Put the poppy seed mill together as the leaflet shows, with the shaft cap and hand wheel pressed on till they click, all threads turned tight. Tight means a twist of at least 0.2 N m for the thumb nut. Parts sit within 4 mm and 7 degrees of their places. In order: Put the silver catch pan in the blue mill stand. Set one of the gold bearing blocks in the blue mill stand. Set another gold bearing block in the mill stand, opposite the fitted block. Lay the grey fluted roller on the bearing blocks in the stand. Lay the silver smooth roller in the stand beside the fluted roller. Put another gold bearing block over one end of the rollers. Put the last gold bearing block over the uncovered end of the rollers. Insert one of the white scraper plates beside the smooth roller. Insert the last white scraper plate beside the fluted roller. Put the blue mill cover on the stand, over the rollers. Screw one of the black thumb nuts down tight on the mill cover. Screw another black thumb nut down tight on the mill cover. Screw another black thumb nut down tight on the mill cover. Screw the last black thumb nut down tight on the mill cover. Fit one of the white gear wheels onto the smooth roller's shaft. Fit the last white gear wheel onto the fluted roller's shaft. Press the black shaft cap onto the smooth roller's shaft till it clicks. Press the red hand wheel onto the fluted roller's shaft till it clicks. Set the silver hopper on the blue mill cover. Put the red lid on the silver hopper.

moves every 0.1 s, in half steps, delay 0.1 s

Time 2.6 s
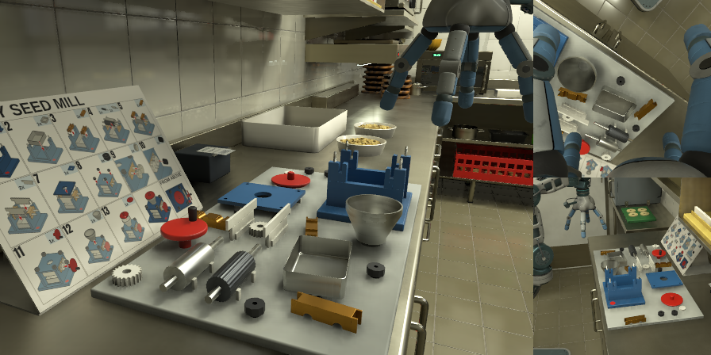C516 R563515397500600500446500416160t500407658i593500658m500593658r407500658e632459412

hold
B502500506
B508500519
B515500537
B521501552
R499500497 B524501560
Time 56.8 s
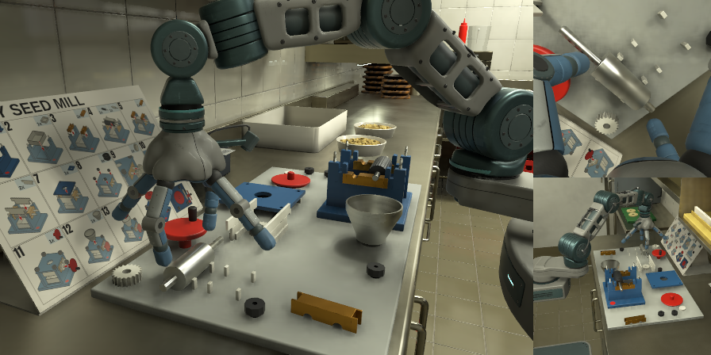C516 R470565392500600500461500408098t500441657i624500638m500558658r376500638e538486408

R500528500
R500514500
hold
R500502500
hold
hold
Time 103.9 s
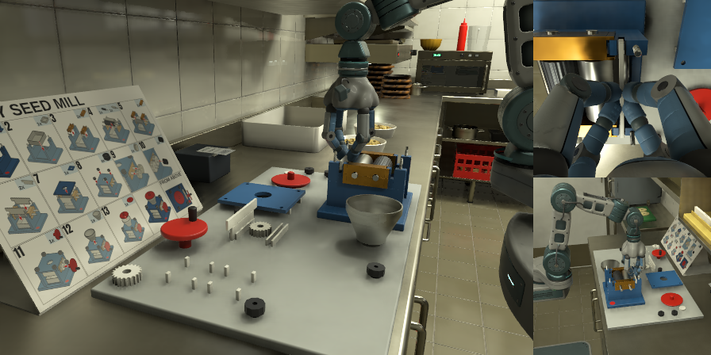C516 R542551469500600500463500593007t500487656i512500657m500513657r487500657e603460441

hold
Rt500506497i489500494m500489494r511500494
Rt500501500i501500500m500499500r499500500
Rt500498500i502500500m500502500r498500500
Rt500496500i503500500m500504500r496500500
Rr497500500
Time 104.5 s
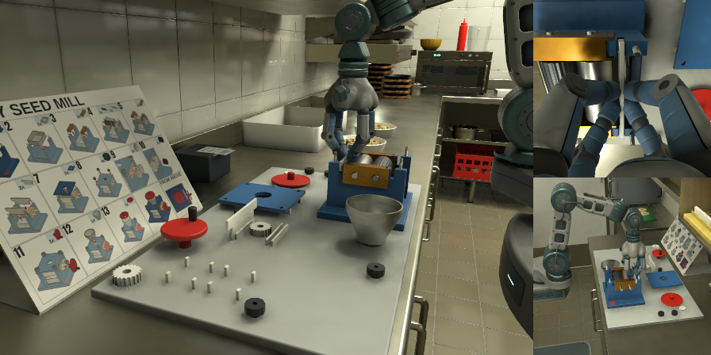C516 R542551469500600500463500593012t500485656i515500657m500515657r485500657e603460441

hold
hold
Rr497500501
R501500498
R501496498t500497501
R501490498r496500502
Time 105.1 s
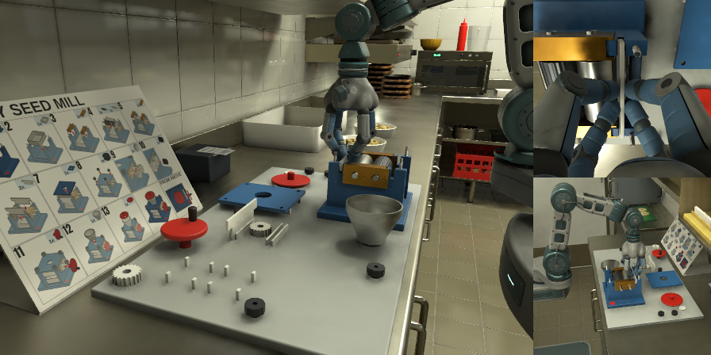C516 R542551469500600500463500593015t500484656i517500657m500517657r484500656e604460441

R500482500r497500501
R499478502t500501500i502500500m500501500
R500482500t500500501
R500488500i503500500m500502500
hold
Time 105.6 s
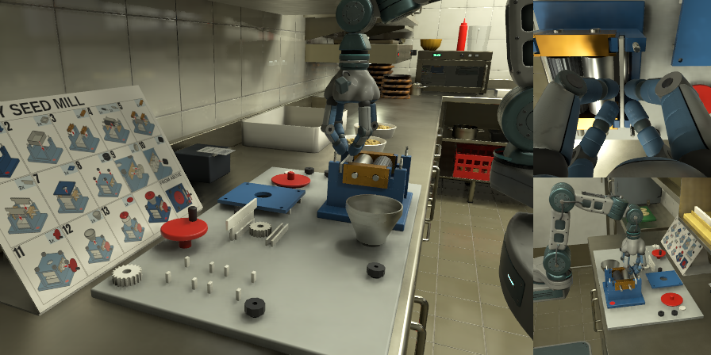C516 R542547469500600500463500593017t500482657i518500657m500518657r481500657e605460441

Rt500499500
hold
hold
R495492497t500494500i506500500m500506500r494500500
R487484491
R468474479
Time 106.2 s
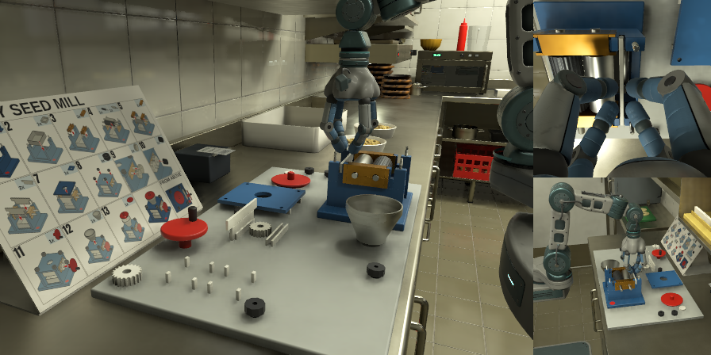C516 R541545469500600500463500593025t500478657i522500657m500522657r479500657e604460440

R451470468r497500500
R431478455
R418490446e440512497
R411510442
R410524441
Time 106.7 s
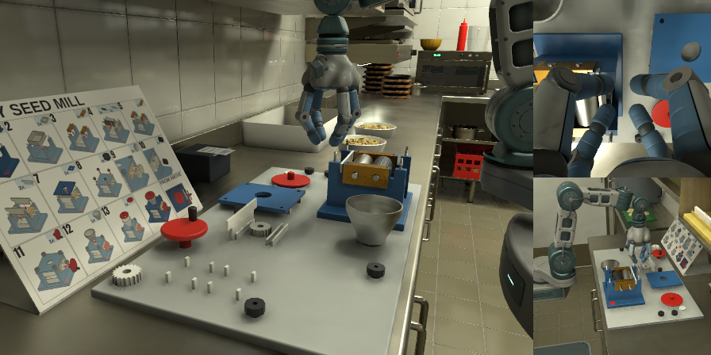C516 R525540458500600500463500593031t500475657i525500657m500525657r475500657e591462439

R410534441
R411538439
R411538442
R413536443
R421534449
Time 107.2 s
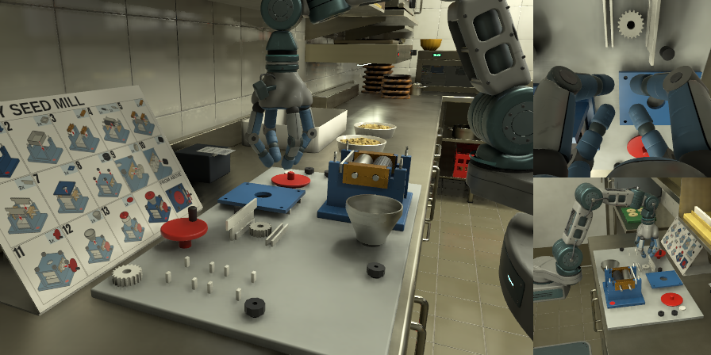C516 R501549442501600500463500593031t500475657i525500657m500525657r475500657e568468434

R433530456501498503500
R453520469
R472512481
R488504492
R497502498
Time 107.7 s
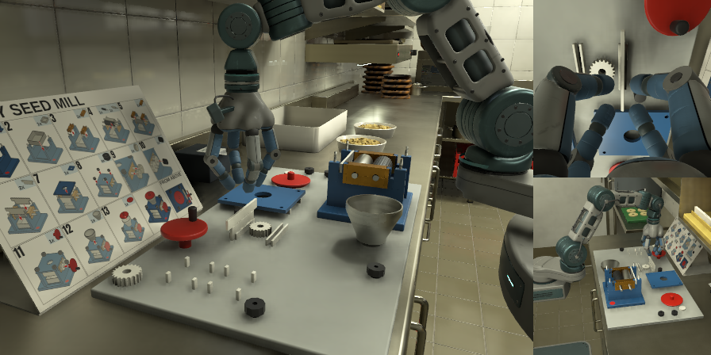C516 R487555434500600500462500593031t500475657i525500657m500525657r475500657e557473430

hold
hold
R500506500
R503516499
R503530499
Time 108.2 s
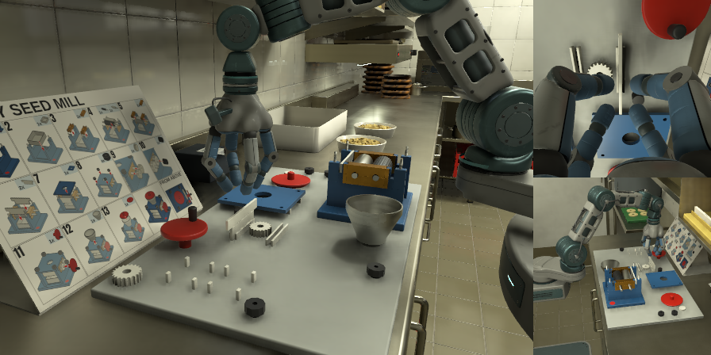C516 R487557433500600500462500593031t500475657i525500657m500525657r475500657e557473430

R503542499500502500500
R503544499
R500540500
R500526500
R500514500
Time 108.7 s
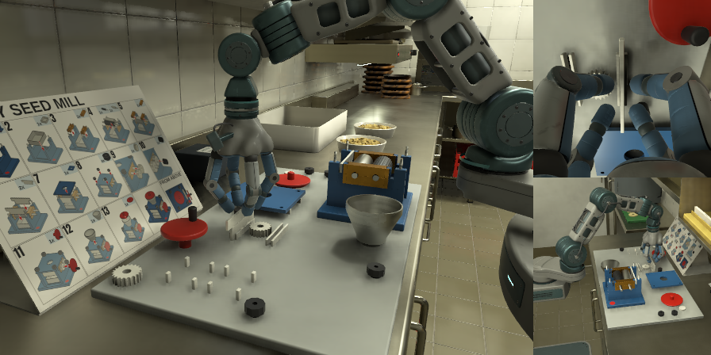C516 R487567433500600500463500593031t500475657i525500657m500525657r475500657e554475430

R500506500
hold
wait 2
Rt500505500i495500500m500496500r505500500
hold
Rm500496500
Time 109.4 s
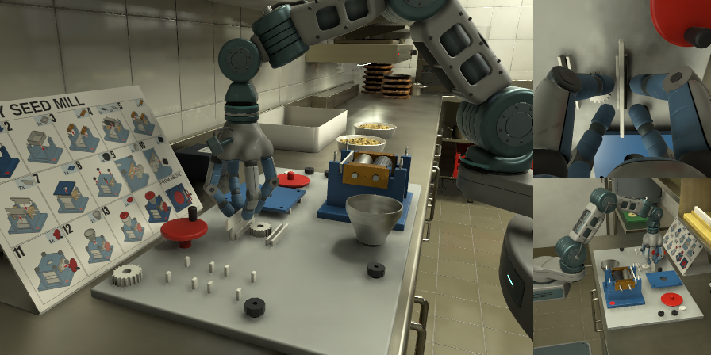C516 R487567433500600500463500593028t500477657i524500657m500524657r476500657e554475430

Rt500505500i495500500m500496500r505500500
Rt500505500i495500500m500496500r505500500
Rt500505500i495500500m500496500r505500500
Rt500505500i495500500m500496500r505500500
Rt500505500i495500500m500496500r505500500
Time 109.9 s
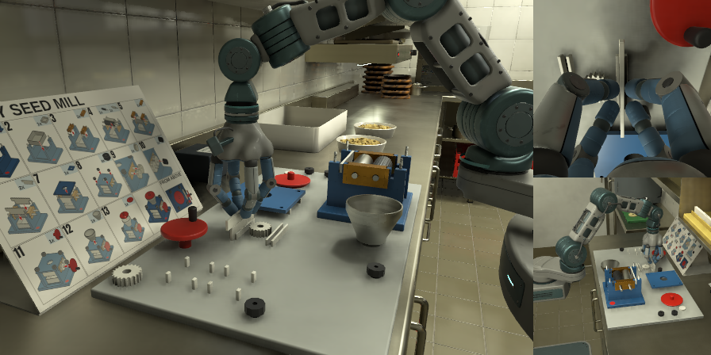C516 R487567433500600500463500593015t500484657i517500657m500518657r483500657e554475430

Rt500499500i499500500m500496500r505500500
Rt500502499i498500499m500499499r502500499
Rt500507496i489500494m500491495r509500495
Rt500513493i481500489m500484490r517500489
Rt500515491i477500486m500478487r521500486
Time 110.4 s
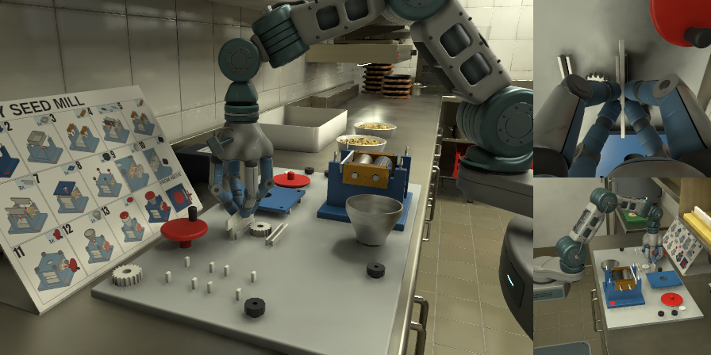C516 R487567433500600500463500593009t500487657i514500657m500515656r487500657e554475430

Rt500514492m500480488r520500487
R500496500m500481489r519500488
R500490500t500513493
R503478499
R507460500
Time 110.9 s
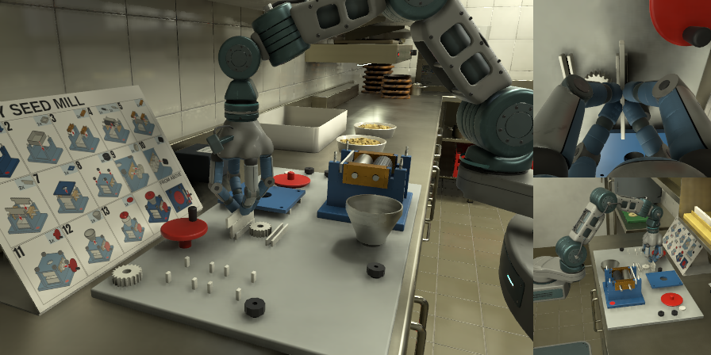C516 R488565433500600500463500593007t500488656i514500657m500514656r488500656e555474430

R520446499e533484505
R541438496
R563438496
R583444494
R596452496
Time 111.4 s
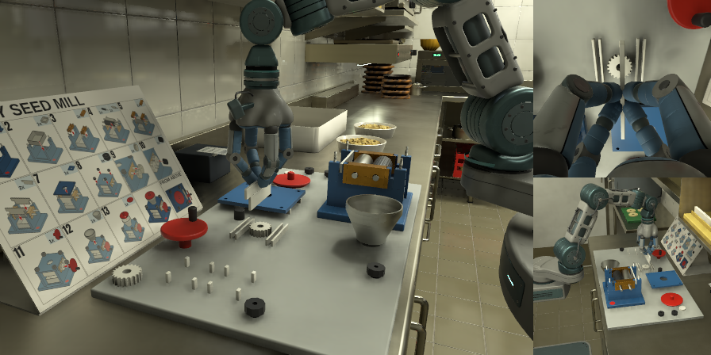C516 R500550432499600500463499593007t500488656i513500657m500514656r488500656e571467431

R603454500
R602454505
R601452511
R599454520
R598456528
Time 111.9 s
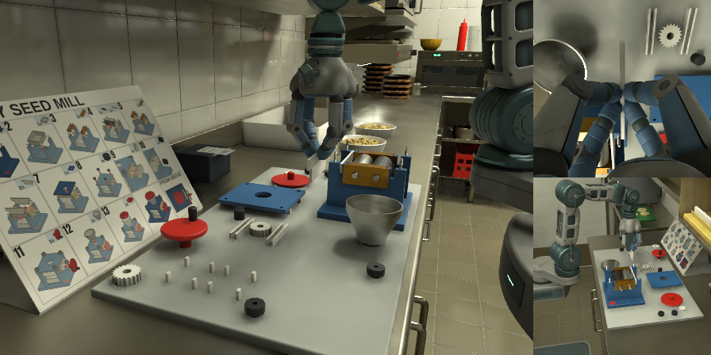C516 R524539434499600501463499593007t500488656i513500657m500514656r488500656e593460433

R596464539
R594472547
R592482557
R589492565
R583502566
